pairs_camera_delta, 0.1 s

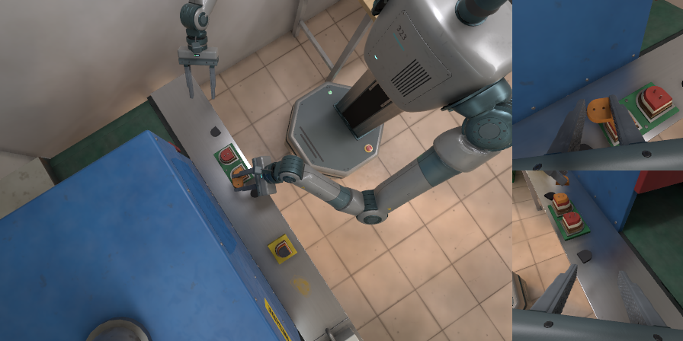R -199 -283 1038, -3 75 66, -100 -4 -1, 68. L -70 45 1037, -69 19 70, -17 -98 11, 40. Base. Camera 1143, 1 -10 -100

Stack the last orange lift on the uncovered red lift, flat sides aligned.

R: position x=+0 y=+0 z=+0 | L: position x=-10 y=-32 z=-6 rotation rx=+0.3 ry=+1.9 rz=+18.7 grip=-10 | base forward=+0 left=+0 turn_left=+0.0
